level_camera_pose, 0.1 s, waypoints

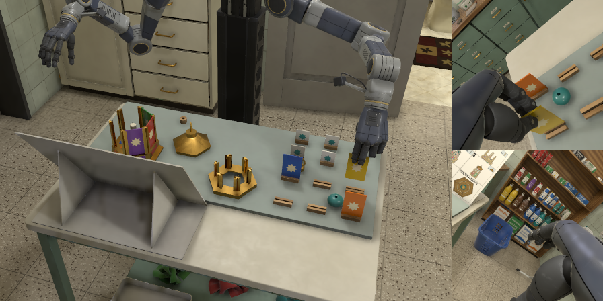R -530 808 1459, -11 90 -41, -23 -43 -87, 96, tips 15 -12 123, 21 106 124, 4 106 125, -13 107 122, -28 104 102. L 351 839 1012, -1 100 0, 29 0 96, 0, tips 15 -41 124, 24 -51 126, 7 -52 125, -10 -41 58, -21 -40 53. Base. Camera 1813, 0 63 78, 100 -1 0
R367702615489590459477457413096t500500500i500500500m500500500r500500500l500500500 L588710503499600500529500596000t500500500i500500500m500500500r500500500l500500500 B500500500

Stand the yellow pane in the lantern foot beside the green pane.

R367702615489591459476458412096 L584705504500600500530500595000t509453466i491526485m497524483r500500499
